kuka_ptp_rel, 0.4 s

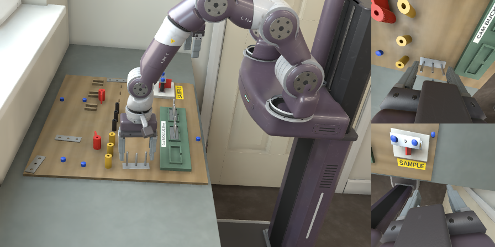R joints 38 16 13 128 1 24 -59, 288 -367 145, 0 1 -100, 34 -94 -1, 68. L joints 2 35 28 89 1 28 -87, 464 202 51, -1 -1 -100, -99 -11 1, 72. Torso joints 705. Base. Camera 448 1184 759, -9 -85 -52, -99 5 11

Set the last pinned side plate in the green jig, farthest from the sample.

L: PTP_REL {A1 -0.08, A2 0.20, A3 -0.14, A4 -0.23, A5 -0.06, A6 0.28, A7 0.13}
L: GRIP(32.2)
